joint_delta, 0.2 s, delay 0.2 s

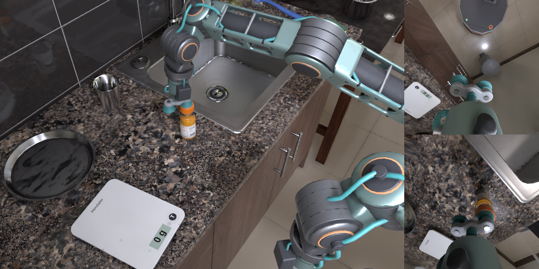R joints 121 15 -48 47 -71 -51 -74, 637 -498 1029, 8 2 -100, -97 -23 -8, 0. L joints 145 -3 53 90 49 -55 6, 488 -10 1097, 0 0 -100, 0 100 0, 40. Torso joints 623. Camera 682 198 1699, -10 -66 -75, -99 15 0

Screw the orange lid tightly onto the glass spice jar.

R504490492530519528473500
